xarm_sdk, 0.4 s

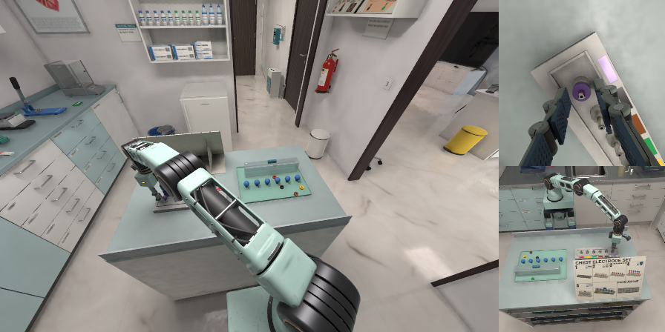R 548 452 923, 0 -1 -100, 96 -28 0, 33. Base. Camera 2 122 1572, 72 -11 -68, -16 -99 0
arm.set_servo_cartesian([547.9, 452.5, 922.7, 179.8, 0.8, 73.6])
arm.set_gripper_position(203)
base.move(0.0, 0.0, 0.0)

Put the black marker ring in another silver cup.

arm.set_servo_cartesian([549.1, 434.2, 952.4, 179.9, 0.3, 73.1])
base.move(-0.1, 0.1, 0.0)
